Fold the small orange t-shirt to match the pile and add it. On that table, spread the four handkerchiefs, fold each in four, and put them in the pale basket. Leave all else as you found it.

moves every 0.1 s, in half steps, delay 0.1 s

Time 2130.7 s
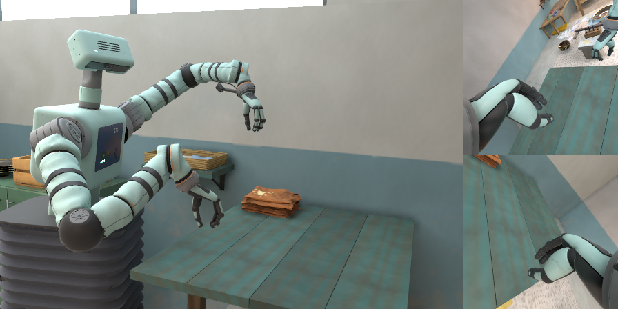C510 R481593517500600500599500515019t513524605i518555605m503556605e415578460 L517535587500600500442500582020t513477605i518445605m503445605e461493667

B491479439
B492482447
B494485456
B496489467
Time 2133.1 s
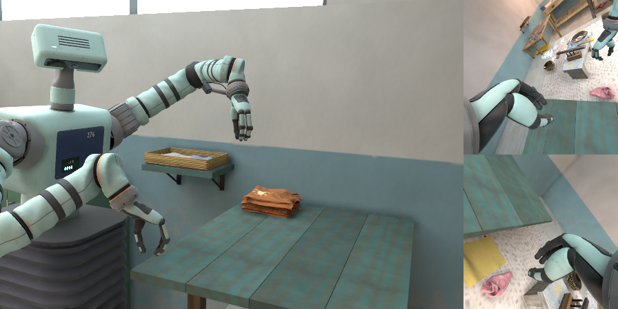C510 R457593477500600500600500494019t513524605i518555605m503556605e381578434 L506535538500600500460500592020t513477605i518445605m503445605e469493627

B502490500
B502490500
B502490500
B502491500
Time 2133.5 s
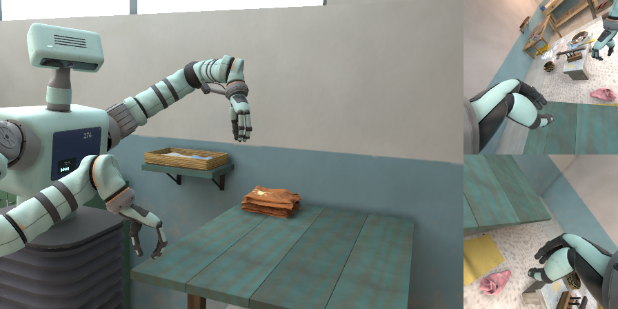C510 R456593472500600500600500494019t513524605i518555605m503556605e380578430 L506536533500600500460500592020t513477605i518445605m503445605e468493622

B502491500
B502492500
B501493500
B501493500
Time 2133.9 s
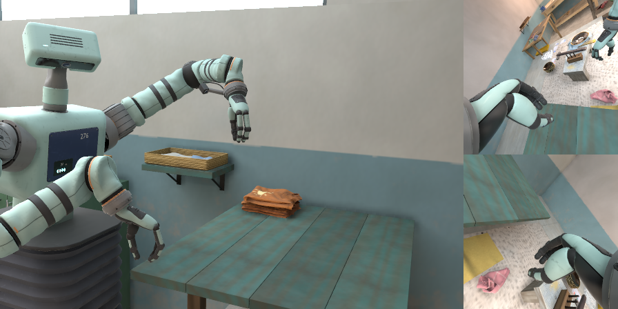C510 R455593468500600500600500494019t513524605i518555605m503556605e379578426 L505536529500600500460500592020t513477605i518445605m503445605e467493619

B501493500
B501494500
B501496500
B501497500
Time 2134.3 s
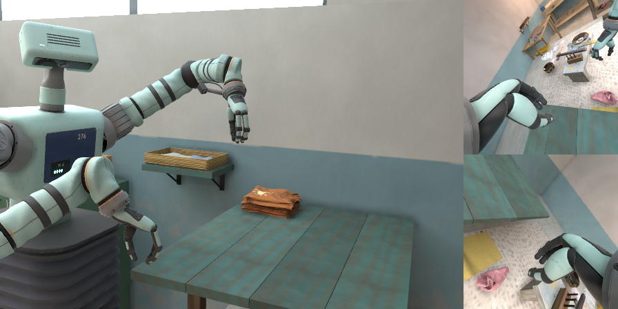C510 R455593466500600500600500494019t513524605i518555605m503556605e378578424 L504535527500600500460500592020t513477605i518445605m503445605e467493616

B501497500
hold
hold
hold
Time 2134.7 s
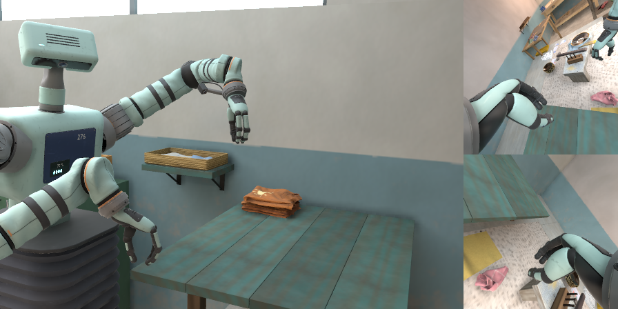C510 R455593465500600500600500494019t513524605i518555605m503556605e378578423 L504535526500600500460500592020t513477605i518445605m503445605e467493615

hold
hold
hold
hold
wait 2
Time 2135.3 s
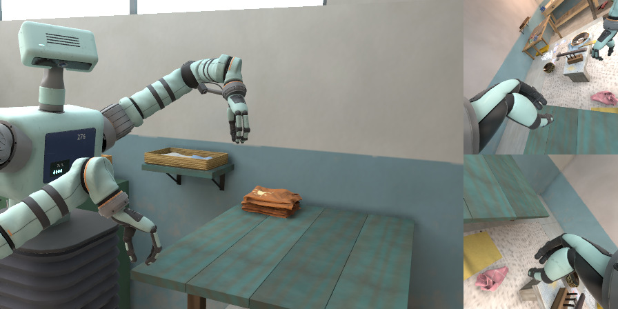C510 R455593465500600500600500494019t513524605i518555605m503556605e378578423 L504535526500600500460500592020t513477605i518445605m503445605e467493615

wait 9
L495498502500506500500
L490498503500516500500
L485496505500524500500
L483496506500528500500
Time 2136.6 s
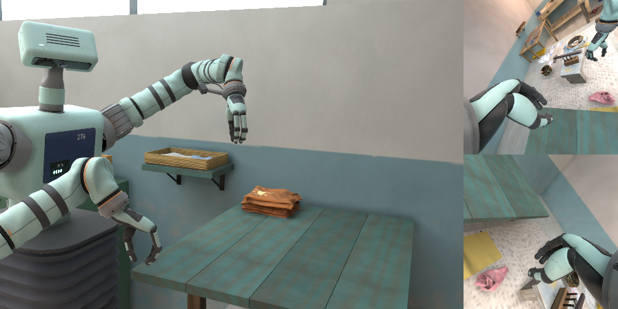C510 R455593465500600500600500494019t513524605i518555605m503556605e378578423 L503535527500600500471500596020t513477605i518445605m503445605e467495616

L483498506500530500500
L483498506500532500500
L481498505500532500500
L481498505500532500500
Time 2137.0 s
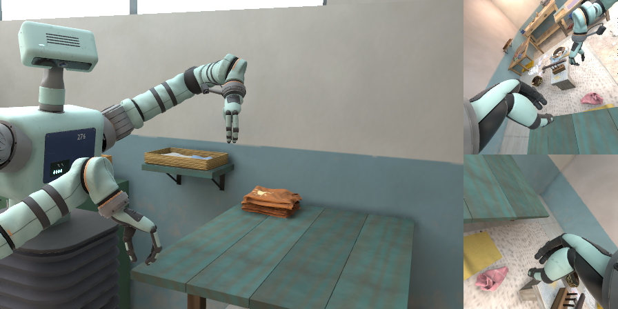C510 R455593465500600500600500494019t513524605i518555605m503556605e378578423 L499536528500600500495500600020t513477605i518445605m503445605e469499617

L481496505500532500500
L481498505500532500500
L481498505500532500500
L483498506499532502500
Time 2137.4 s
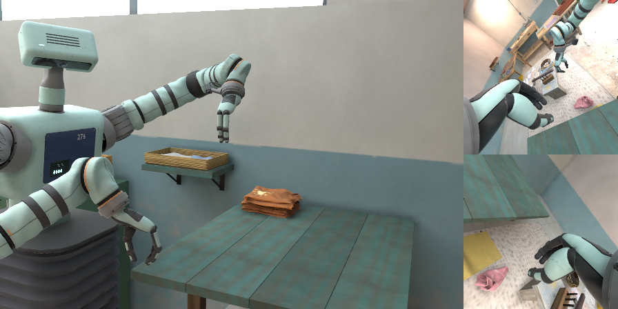C510 R455593465500600500600500494019t513524605i518555605m503556605e378578423 L495536529501600500520500598020t513477605i518445605m503445605e471502616

L483498506499532502500e518528488
L481498505500530500500e518530488
L485498505500526500500e514522486
L490498505500518500500e511518487
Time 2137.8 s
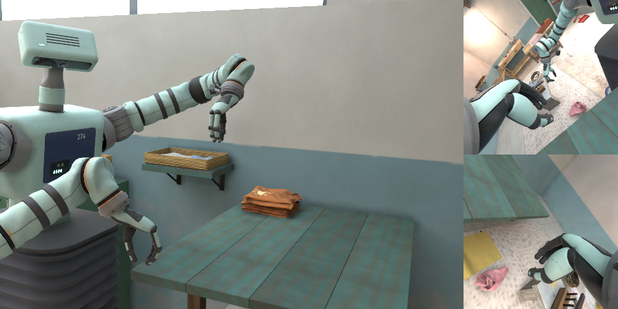C510 R455593465500600500600500494019t513524605i518555605m503556605e378578423 L492536530500600499542500591020t513477605i518445605m503445605e474507614

hold
L496498500502502501500
hold
hold
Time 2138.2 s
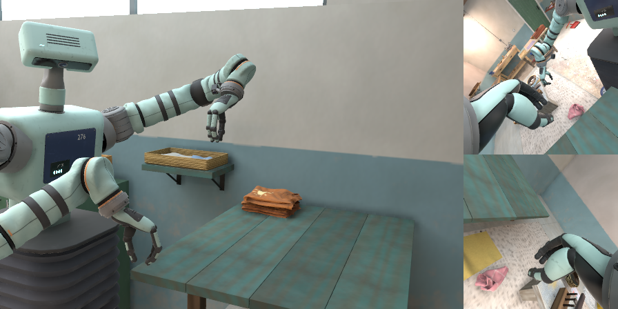C510 R455593465500600500600500494019t513524605i518555605m503556605e378578423 L491536530500600500545500589020t513477605i518445605m503445605e475508614

R497498501
R499506502e501494492 L499506502e508522497
R499520502e504490480 L500520500e517550494
R500532500e506500474 L502534501e522568493
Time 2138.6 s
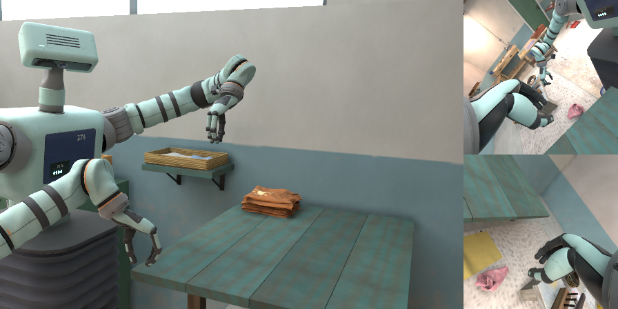C510 R455595465500600499600500494019t513524605i518555605m503556605e378577421 L491538530500600500545500589020t513477605i518445605m503445605e476513613

R501542498501500503500e507512477 L502546501e523574496
R500548500e505518481 L500550500499500502500e520572497
R497542501e507520483 L497542501e519562496
R496536500e508524484 L497536501e517556494
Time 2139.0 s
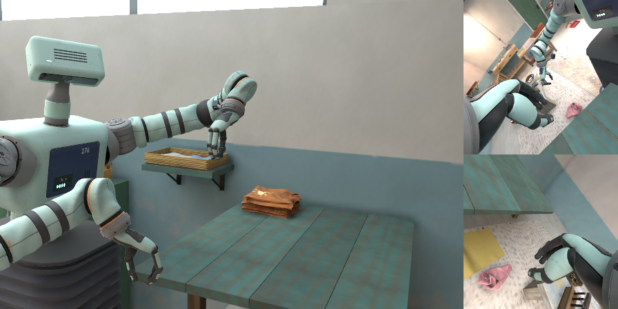C510 R455606465499600500600501494019t513524605i518555605m503556605e380580416 L492549530499600500545500589020t513477605i518445605m503445605e481529613

R497534501e512526485 L497534501e517554494
R500536500e512526485 L497536501e517554494
R499536502e512526485 L497536501e517554494
R497536501e512526485 L499536502e517554494
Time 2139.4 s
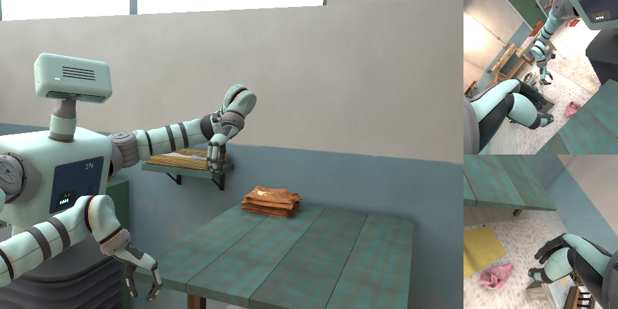C510 R455615465499600500600501494019t513524605i518555605m503556605e382586413 L492558529499600500545500589020t513477605i518445605m503445605e484541613

R497532501e514526486 L497534501e517552494
R497532501e514526486 L497532503e517552494
R497532501e514524486 L497532503e517550494
R499530502e516524487 L495530502e517550494
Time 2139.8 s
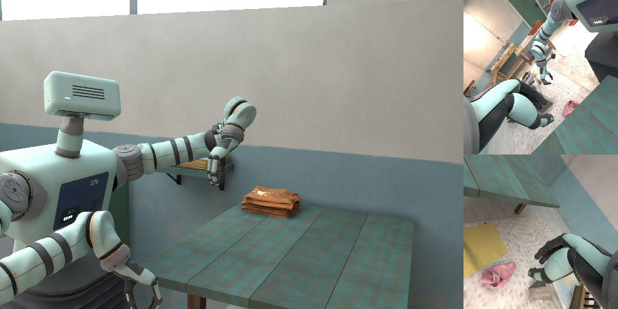C510 R455624465499600500600501494019t513524605i518555605m503556605e385591410 L492567530499600500545500589020t513477605i518445605m503445605e488552613

R499528502e516584504 L495526502e518548492
R497526501e517608511 L495518502e517542489
R498516499e513564505 L493504502501500498500e512528492
L495494502
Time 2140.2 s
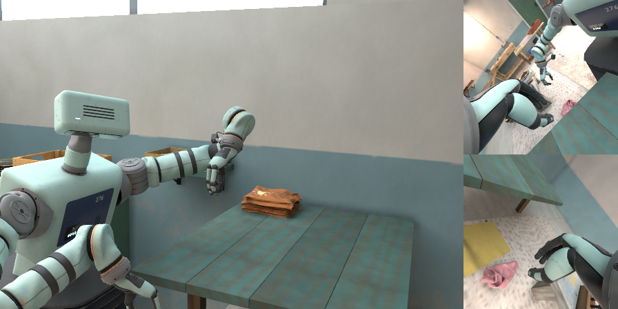C510 R455630465499600500600501494019t513524605i518555605m503556605e388607410 L492571530500600500545500589020t513477605i518445605m503445605e491561612

hold
hold
hold
R506520496t500499500i500501500
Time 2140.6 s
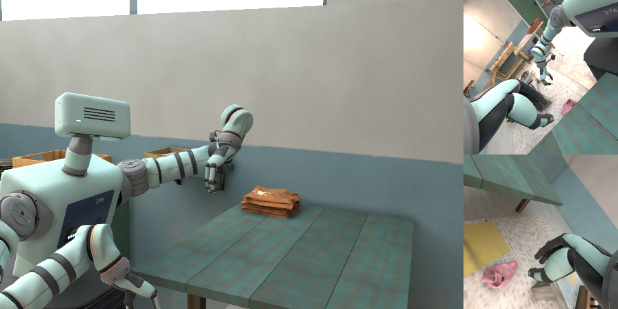C510 R455629465499600500600501494019t513524605i518555605m503556605e388606410 L491570530500600500545500589020t513477605i518445605m503445605e491560612

R512540492t500494500i500506500m500505500
R517558489500502500500
R520572488
R520576488m500502500
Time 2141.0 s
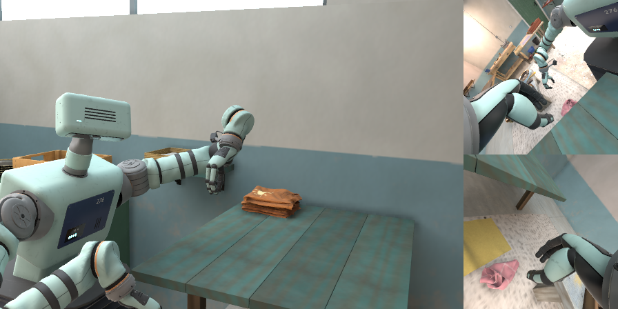C510 R459642463498600500600502493029t513518605i518561605m503560605e384616414 L491571530500600500545500589020t513477605i518445605m503445605e491560612

R520574488499502497500
R519568490
R516564491501502498500
R516560493 L497498501
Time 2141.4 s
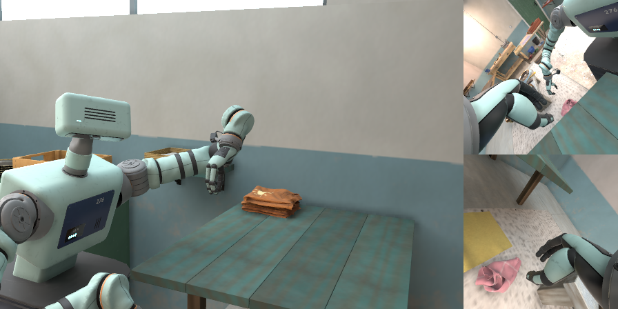C510 R463658460499600501600501492031t513518605i518561605m503561605e380624418 L491571530500600500545500589020t513477605i518445605m503445605e491560612

R513556494
R513554494
R513554494
R510552495
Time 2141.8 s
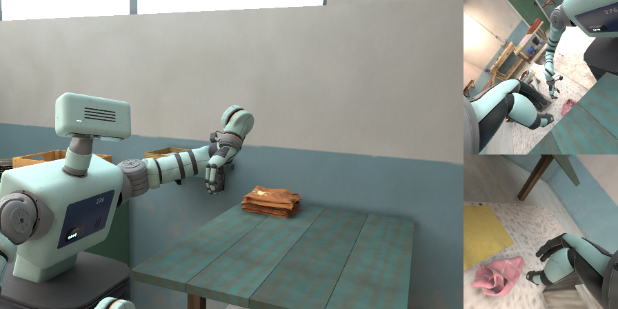C510 R467671459499600501600501492031t513518605i518561605m503561605e380629422 L491571530500600500545500589020t513477605i518445605m503445605e491560612

R510548495
R508544495
R508542497
R507540498
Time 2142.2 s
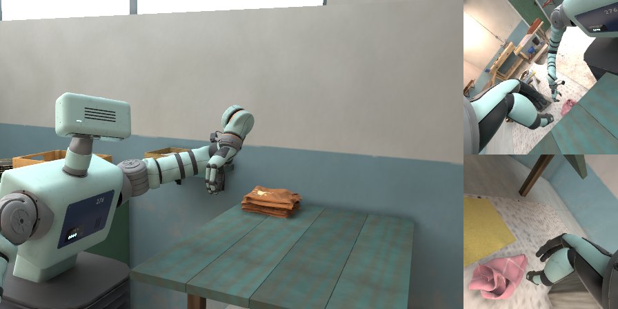C510 R469682458499600501600501492031t513518605i518561605m503561605e380633425 L491571530500600500545500589020t513477605i518445605m503445605e491560612

R505536498
R503526499
R501516498
hold
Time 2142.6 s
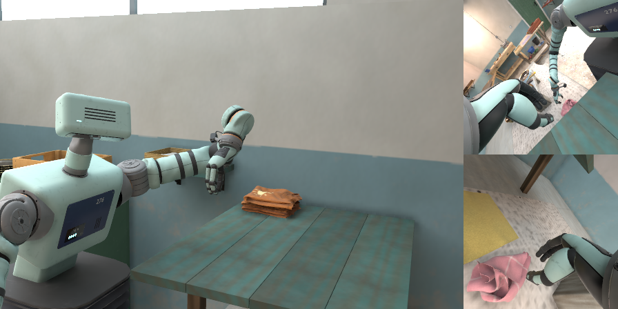C510 R470689457499600501600501492031t513518605i518561605m503561605e380635428 L491571530500600500545500589020t513477605i518445605m503445605e491560612

hold
hold
hold
R498508499498498493500
R494518498499496487500
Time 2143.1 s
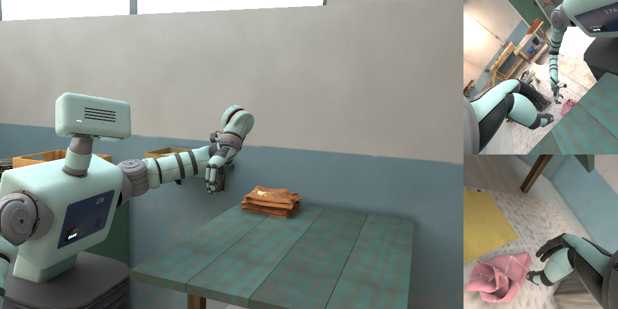C510 R470690457501600500600499492031t513518605i518561605m503561605e379635428 L491571530500600500545500589020t513477605i518445605m503445605e491560612

R491528495499496480500
R490534492499494474500
R490538494501492470500
R491538495499492470500
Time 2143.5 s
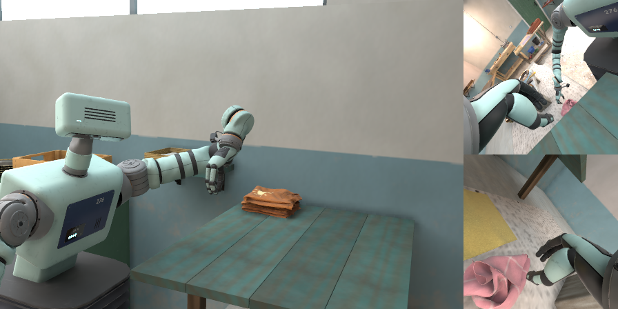C510 R469697456519598501598481497031t513518605i518561605m503561605e371639431 L491571530500600500545500589020t513477605i518445605m503445605e491560612

R491536496498492471500
R493534497500492472500
R494532498500494472500
R494532500499494476500
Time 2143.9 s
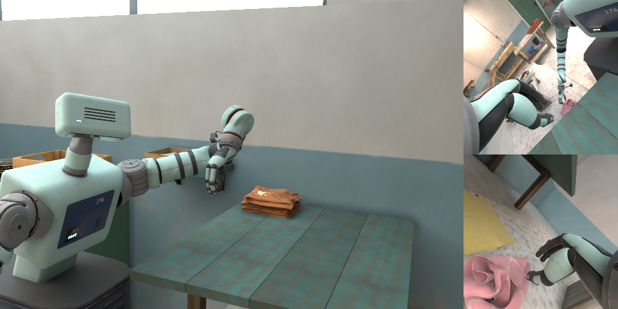C510 R469705455540592502592460503031t513518605i518561605m503561605e364645440 L491571530500600500545500589020t513477605i518445605m503445605e491560612

R497530501499494480500
R501528498501496481500
R501526496502496484500
R503524499501496486500
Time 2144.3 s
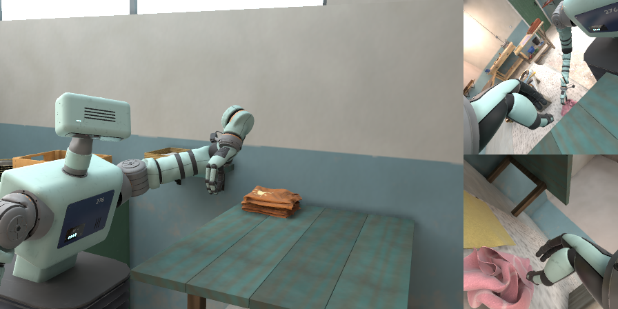C510 R469712454552585505585448506031t513518605i518561605m503561605e364650450 L491571530500600500545500589020t513477605i518445605m503445605e491560612

R502518501501498487500
R502510501500498489500
R502504501
R499500502
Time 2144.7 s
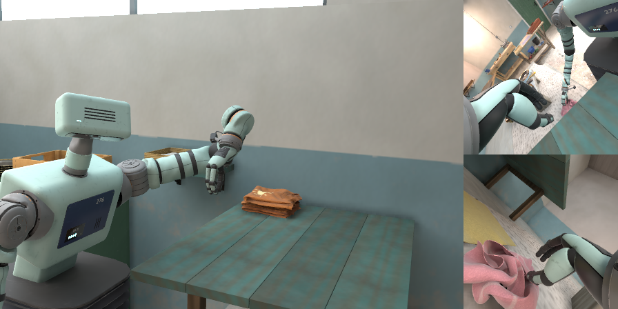C510 R470715454558581506581442508031t513518605i518561605m503561605e366652455 L491571530500600500545500589020t513477605i518445605m503445605e491560612

hold
hold
R499498497
R500502494
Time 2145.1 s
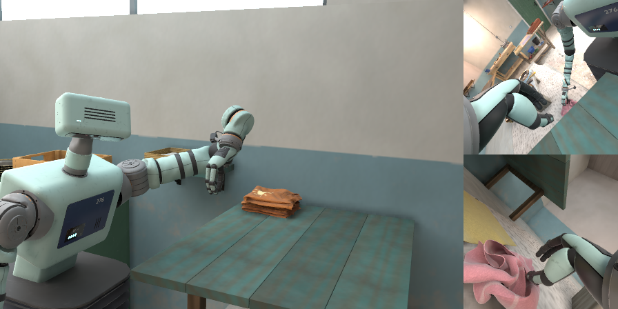C510 R470716454558581506581442508031t513518605i518561605m503561605e366652455 L491571530500600500545500589020t513477605i518445605m503445605e491560612

R501506492
R503508493
R504508495
R503510497
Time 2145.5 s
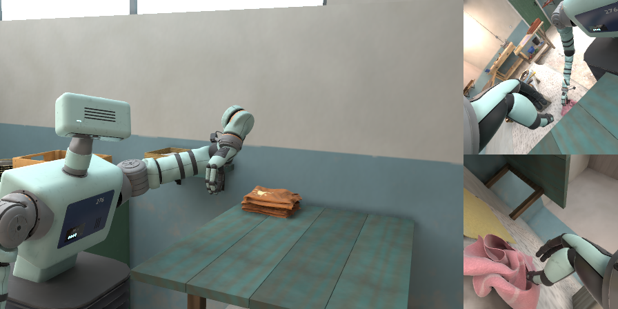C510 R471718453558581506581442508031t513518605i518561605m503561605e369652455 L491571530500600500545500589020t513477605i518445605m503445605e491560612

R502510501
R502508501
R504504501
R507502503
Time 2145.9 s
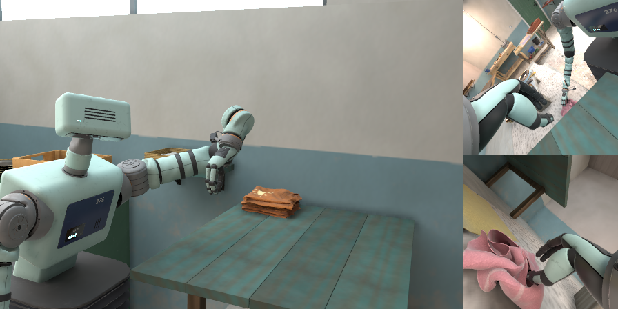C510 R472720453558581506581442508031t513518605i518561605m503561605e372653456 L491571530500600500545500589020t513477605i518445605m503445605e491560612

R510500502
R512498502
R511496504
R511496504
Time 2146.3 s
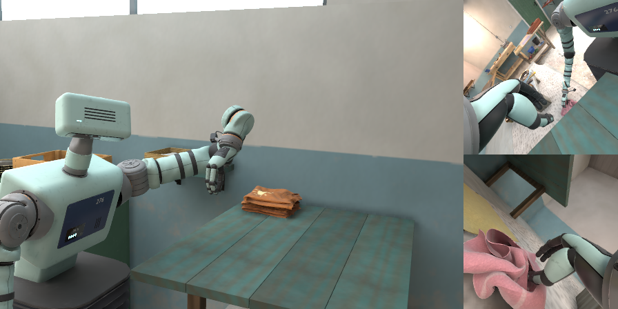C510 R474721453558581506581442508031t513518605i518561605m503561605e375653457 L491571530500600500545500589020t513477605i518445605m503445605e491560612

R511496504
R509496504
R507496503
R506496502
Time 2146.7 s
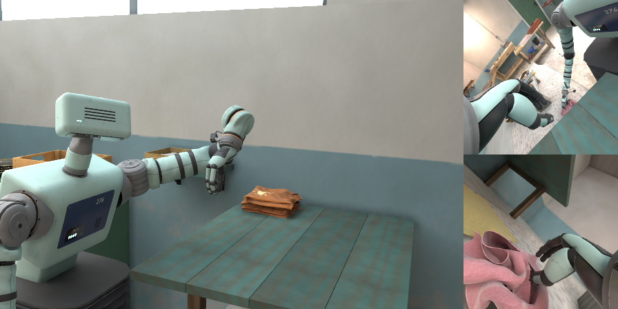C510 R477721454558581506581442508031t513518605i518561605m503561605e377653457 L491571530500600500545500589020t513477605i518445605m503445605e491560612

hold
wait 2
Rt500506500i500496500m500495500
R498498499
R496498499t500506500i500496500m500495500
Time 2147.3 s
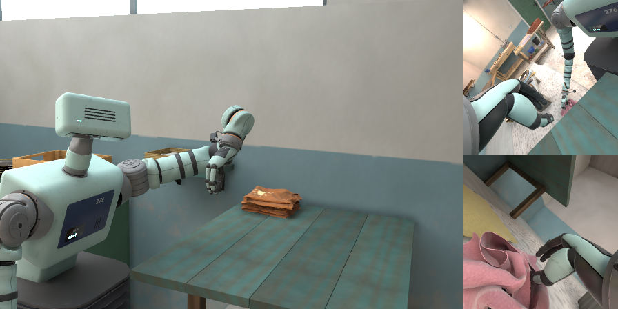C510 R477721454558581506581442508026t513520605i518559605m503559605e377653457 L491571530500600500545500589020t513477605i518445605m503445605e491560612

Rt500505500i500496500m500495500
R496498499t500504500i500496500m500495500
R496498499t500505500i500496500m500495500
R496498499t500505500i500496500m500495500
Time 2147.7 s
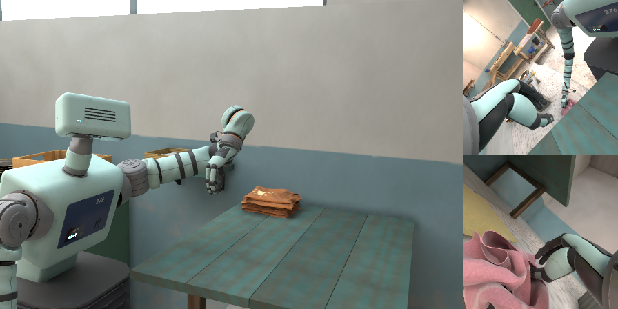C510 R476721454558581506581442508014t513526605i518554605m503552605e377653457 L491571530500600500545500589020t513477605i518445605m503445605e491560612

Rt500505500i500496500m500495500
R496498499t500505500i500496500m500495500
Rt500505500i500496500m500495500
Rt500506500i500495500m500495500
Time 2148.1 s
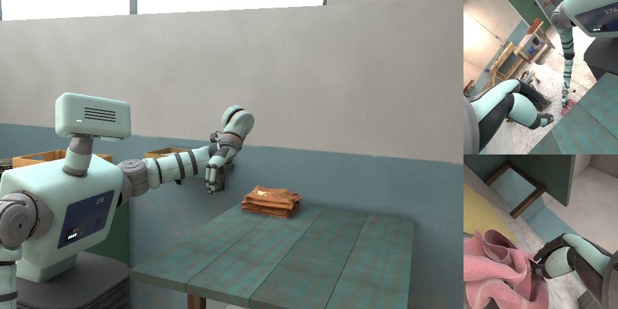C510 R476722453558581506581442508003t513532605i518550605m503546605e377653457 L491571530500600500545500589020t513477605i518445605m503445605e491560612

Rt500506500i500495500m500495500
Rt500507499i500495500m500494500
Rt500506499i500493499m500494499
Rt500504498i500492498
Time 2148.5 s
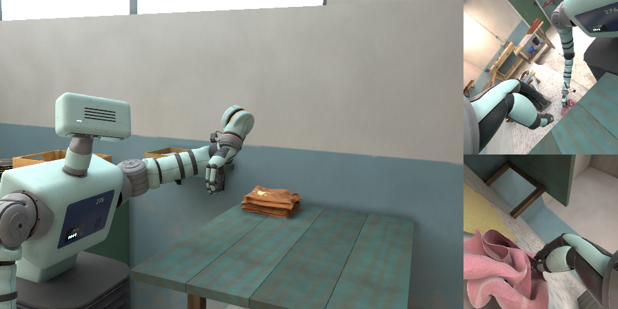C510 R476722453558581506581442508000t513533606i518547607m503543607e377653457 L491571530500600500545500589020t513477605i518445605m503445605e491560612

Rt500508498i500495498
Rt500514496i499493498m501495497
Rt501518495i499492497m501494497
hold
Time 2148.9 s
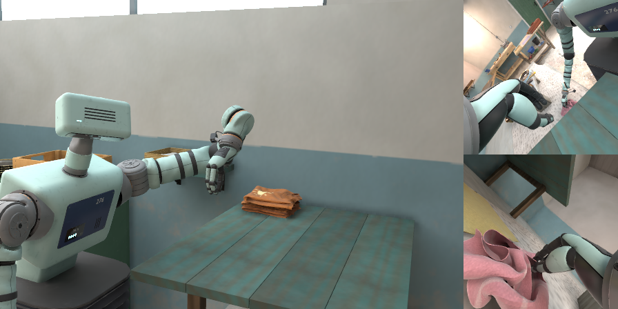C510 R476722454558581506581442508000t513533606i519546607m503541607e377653457 L491571530500600500545500589020t513477605i518445605m503445605e491560612

hold
hold
hold
R498490499500502500500
R498484499499502502500
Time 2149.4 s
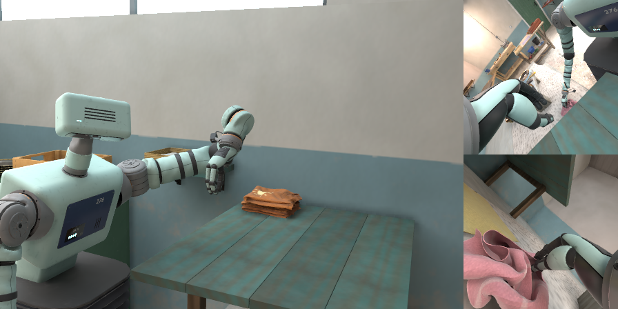C510 R476721454558581506581442507000t513533606i519546607m503542607e376653457 L491571530500600500545500589020t513477605i518445605m503445605e491560612

R500480500500502504500
R499474502500502506500
R500472500500502506500
R500472500500502506500
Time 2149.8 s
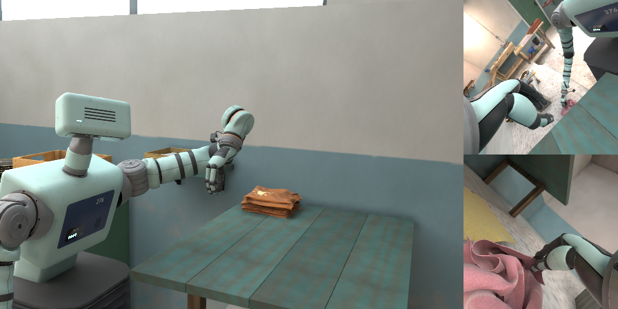C510 R476717453555584504583445506000t513533606i519546606m503542607e372652454 L491571530500600500545500589020t513477605i518445605m503445605e491560612

R500470500500502506500
R499472502500502506500i498491497
R499478502500500504500
R498482499501500503500
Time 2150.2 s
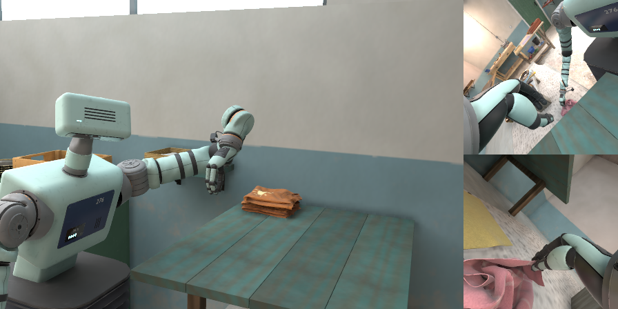C510 R476712453551586503586449505000t512535606i518545606m503541607e370650449 L491571530500600500545500589020t513477605i518445605m503445605e491560612

hold
hold
R499496502
hold
hold
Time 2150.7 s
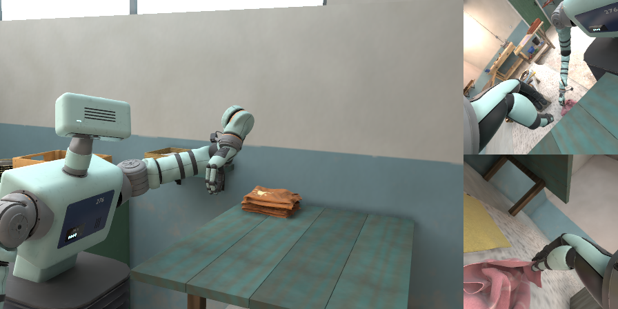C510 R476710454550587504586450505000t512535606i518545606m503541607e370649448 L491571530500600500545500589020t513477605i518445605m503445605e491560612

R499486497499502504500
R496472494498502506500
R494458493499502508500
R495446492500504511500
